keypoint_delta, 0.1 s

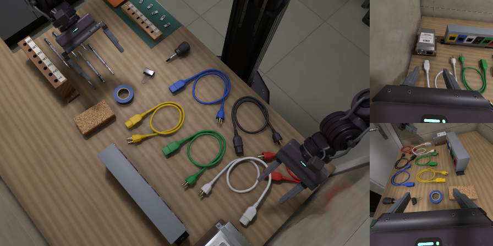R -226 732 419, 58 61 -54, -74 10 -67, 110. L 217 749 79, -55 67 -50, -67 0 74, 60. Camera 880, 0 95 31, 100 0 0

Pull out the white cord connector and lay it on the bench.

done
